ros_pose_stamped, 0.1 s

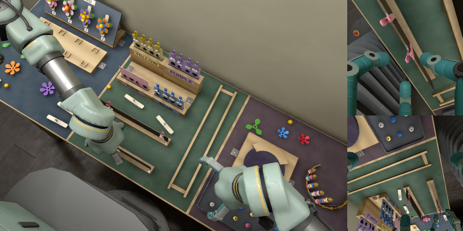R 365 -219 199, 6 17 -98, -62 78 9, 135, tips 0 -76 146, 65 37 147, -65 38 146. L 319 95 108, 0 0 -100, 100 1 0, 48, tips 0 32 147, 28 -16 146, -28 -16 146. Base. Camera 224 -139 897, 32 16 -93, 51 -86 3
right_pose: {position: {x: 0.3650, y: -0.2188, z: 0.1991}, orientation: {x: -0.326, y: 0.941, z: 0.069, w: 0.057}}
right_gripper: {position: 0.1349}
right_thumb: {thumb_x: 0.0000, thumb_y: -0.0759, thumb_z: 0.1465}
right_index: {index_x: 0.0649, index_y: 0.0372, index_z: 0.1470}
right_middle: {middle_x: -0.0654, middle_y: 0.0381, middle_z: 0.1463}
left_pose: {position: {x: 0.3187, y: 0.0954, z: 0.1076}, orientation: {x: -0.705, y: -0.710, z: -0.001, w: 0.001}}
left_gripper: {position: 0.0478}
left_thumb: {thumb_x: 0.0000, thumb_y: 0.0318, thumb_z: 0.1467}
left_index: {index_x: 0.0278, index_y: -0.0158, index_z: 0.1463}
left_middle: {middle_x: -0.0279, middle_y: -0.0157, middle_z: 0.1463}
base: {forward: 0.0000, left: 0.0000, turn_left: 0.000}

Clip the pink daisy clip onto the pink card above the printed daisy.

right_pose: {position: {x: 0.3656, y: -0.2188, z: 0.1988}, orientation: {x: -0.326, y: 0.941, z: 0.069, w: 0.057}}
right_gripper: {position: 0.1354}
right_thumb: {thumb_x: 0.0000, thumb_y: -0.0763, thumb_z: 0.1464}
right_index: {index_x: 0.0652, index_y: 0.0373, index_z: 0.1469}
right_middle: {middle_x: -0.0656, middle_y: 0.0381, middle_z: 0.1464}
left_pose: {position: {x: 0.3150, y: 0.0954, z: 0.0865}, orientation: {x: -0.705, y: -0.710, z: 0.000, w: 0.002}}
left_gripper: {position: 0.0480}
left_thumb: {thumb_x: 0.0000, thumb_y: 0.0320, thumb_z: 0.1463}
left_index: {index_x: 0.0271, index_y: -0.0152, index_z: 0.1463}
left_middle: {middle_x: -0.0283, middle_y: -0.0155, middle_z: 0.1463}
base: {forward: 0.0002, left: 0.0000, turn_left: 0.000}
